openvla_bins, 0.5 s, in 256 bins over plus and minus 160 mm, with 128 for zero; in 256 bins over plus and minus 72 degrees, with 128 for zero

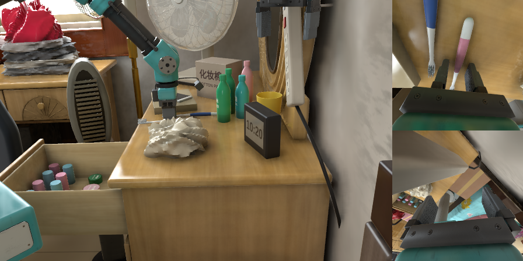R 185 -204 733, 5 93 37, 73 21 -65, 94. L -84 -44 1148, 5 93 37, 1 37 -93, 36. Camera 1115, -5 -93 -37

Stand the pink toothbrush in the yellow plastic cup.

128 128 128 128 128 128 255 128 132 130 128 128 128 97
